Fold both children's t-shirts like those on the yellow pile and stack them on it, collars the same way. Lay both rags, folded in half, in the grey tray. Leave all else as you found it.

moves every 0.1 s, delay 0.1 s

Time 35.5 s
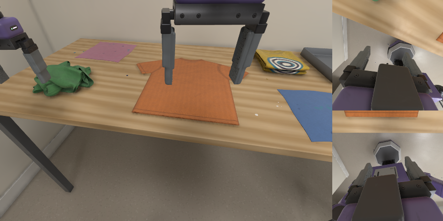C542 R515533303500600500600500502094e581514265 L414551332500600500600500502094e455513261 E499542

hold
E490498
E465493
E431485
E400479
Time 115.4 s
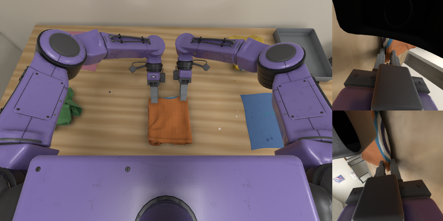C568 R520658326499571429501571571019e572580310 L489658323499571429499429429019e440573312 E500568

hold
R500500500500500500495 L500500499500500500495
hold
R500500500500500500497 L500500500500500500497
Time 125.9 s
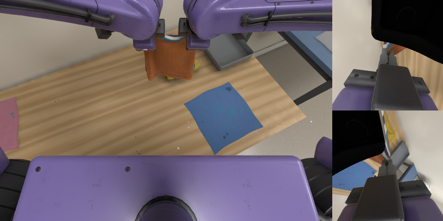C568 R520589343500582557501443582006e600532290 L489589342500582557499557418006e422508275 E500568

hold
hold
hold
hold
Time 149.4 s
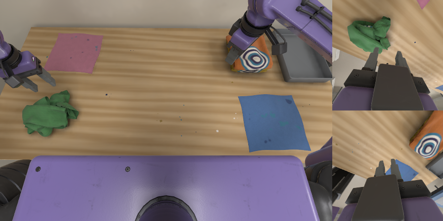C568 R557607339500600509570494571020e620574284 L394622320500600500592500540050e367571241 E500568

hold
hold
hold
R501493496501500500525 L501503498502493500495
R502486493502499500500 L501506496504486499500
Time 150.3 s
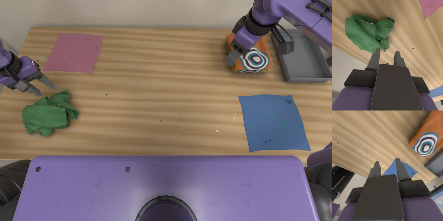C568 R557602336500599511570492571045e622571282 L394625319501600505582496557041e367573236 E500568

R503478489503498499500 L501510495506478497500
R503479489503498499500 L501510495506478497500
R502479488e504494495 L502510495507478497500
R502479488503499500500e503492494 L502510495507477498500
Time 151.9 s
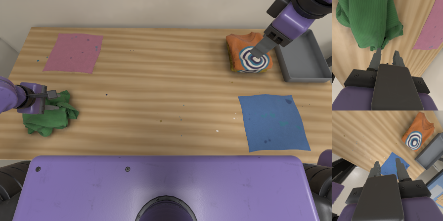C568 R561575322500597525565481573045e627559273 L395639313500594535507465593036e373581213 E500568

L501501500501498499500
hold
L500500500
hold
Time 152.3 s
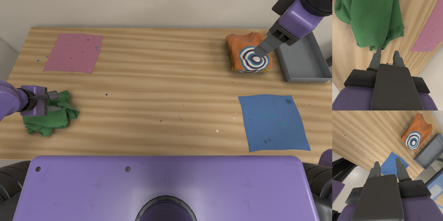C568 R561572320500597526565480574045e627558272 L395640313500593538501462593036e374582211 E500568

L500502500
L500506502
L500510504
L500512505
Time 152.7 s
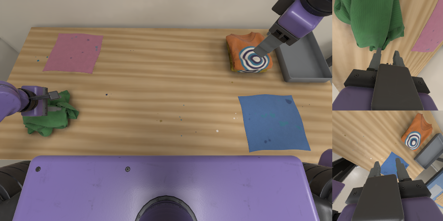C568 R561572321500597526565480574045e627558272 L395641313500593538501462593036e374582212 E500568

L500513506
L500513506
L500513506
L500513505
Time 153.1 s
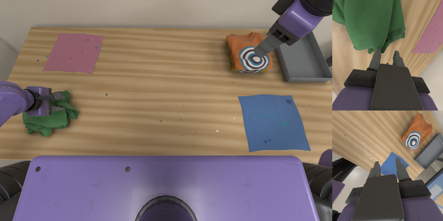C568 R561572321500597526565480574045e627558272 L395645315500593538501462593036e373581215 E500568

L501512505
L500512505
L500510505
L500507503
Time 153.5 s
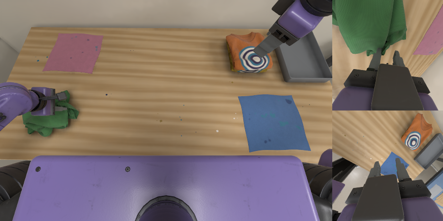C568 R561572321500597526565480574045e627558272 L395649317500593538501462593036e371580218 E500568

hold
hold
hold
L500500498500500500493
L500501497
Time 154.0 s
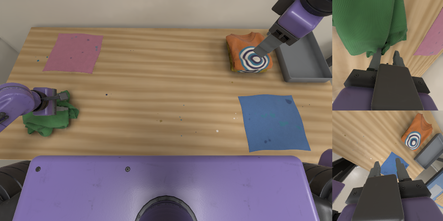C568 R561572321500597526565480574045e627558272 L395650317500593538501462593036e371580218 E500568

L500502496
L500502496
L500502496
L500501496
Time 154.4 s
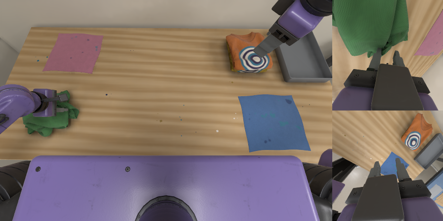C568 R561572321500597526565480574045e627558272 L395651316500593538501462593029e372581217 E500568

L500501496500500500493
L500501497
L501501497500500500493
L501501497
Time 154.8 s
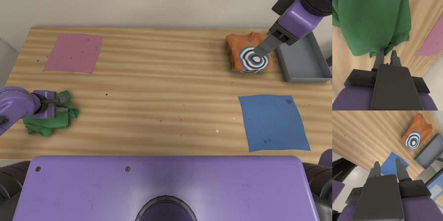C568 R561572321500597526565480574045e627558272 L395651315500593538501462593015e372581216 E500568

L501501497500500500494
L500501497
L500501498500500500497
hold
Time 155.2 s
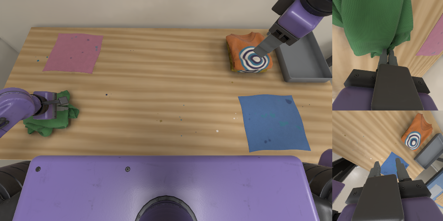C568 R561572321500597526565480574045e627558272 L395651314500593538501462593002e373581215 E500568

L500500499500500500497
hold
hold
L500500500500500500504
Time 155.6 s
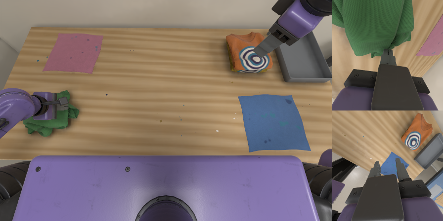C568 R561572321500597526565480574045e627558272 L395651314500593538501462593002e373581215 E500568

L500496501500501500500
L500488502500503501500
L501479502500505502500
L503474503500506503500
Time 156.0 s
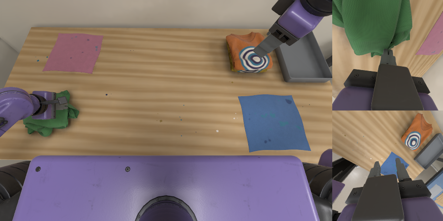C568 R561572321500597526565480574045e627558272 L395649314500593538504462593002e373581214 E500568

L504472503500507503500
L505471504500507503500
L505470504500508503500
L506469504500508503500
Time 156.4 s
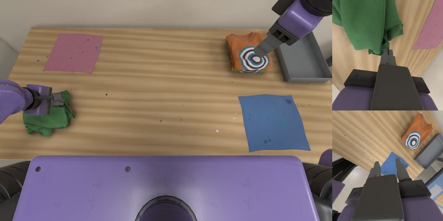C568 R561572321500597526565480574045e627558272 L397639315500593538512463592002e373580215 E500568

L507468504500509504500
L508467505501510505500
L510465505501512505500
L512464506501514506500
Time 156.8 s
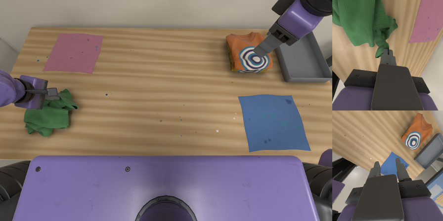C568 R561572321500597526565480574045e627558272 L399630317499592538522463590002e372580216 E500568

L514463506502514506500
L515463506502515506500
L517462506502514506500
L518462507502515506500
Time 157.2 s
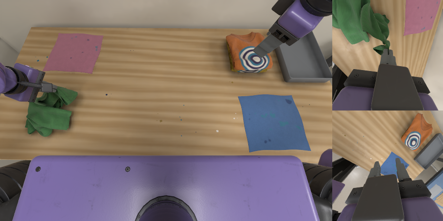C568 R561572321500597526565480574045e627558272 L404617319499592540540463584002e370578220 E500568

L519462507502514506500
L519462507502514506500
L519462507502515507500
L520462507503516508500
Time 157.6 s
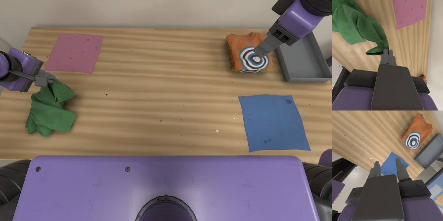C568 R561572321500597526565480574045e627558272 L409606321500591542553465577002e369576226 E500568

L521463507503516508500
L522463508504516509500
L523463509504516509500
L524462509504517509500
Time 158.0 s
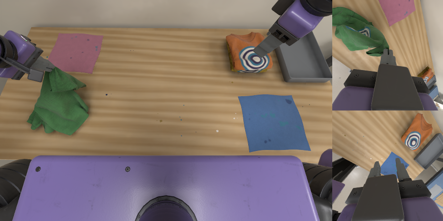C568 R561572321500597526565480574045e627558272 L417593323499589546571469563002e367570236 E500568

L526463509504517509500
L526463509505517509500
L528463509505517509500
L528462510505516508500
